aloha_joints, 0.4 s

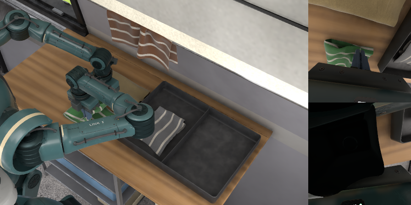R joints 87 38 -99 124 80 -84 87, 352 -117 57, 3 -3 -100, -1 -100 3, 4. L joints 96 -11 -110 65 108 -72 -108, 444 -125 59, -5 -4 -100, 0 -100 4, 3. Torso joints 380. Base. Camera -254 -878 1290, 50 38 -78, 60 -80 0
[1.668, -0.186, -1.921, 1.137, 1.883, -1.262, -1.893, 0.03, 1.512, 0.668, -1.723, 2.156, 1.395, -1.468, 1.516, 0.03, 0.380, 0.000, 0.000, 0.000]

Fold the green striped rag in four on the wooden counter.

[1.664, -0.192, -1.921, 1.132, 1.880, -1.260, -1.891, 0.05, 1.509, 0.674, -1.726, 2.160, 1.388, -1.466, 1.514, 0.03, 0.380, 0.000, 0.000, 0.000]
